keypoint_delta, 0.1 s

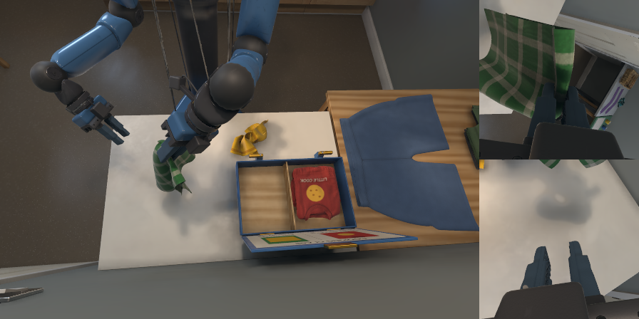R -313 708 300, 57 72 -40, -27 -30 -92, 24. L -122 513 178, -60 75 -29, -67 -67 -33, 13. Base. Camera 947, 7 95 31, 100 -7 0

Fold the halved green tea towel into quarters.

R495520493523475489516476491 L500500500503503501497497499 B500500500
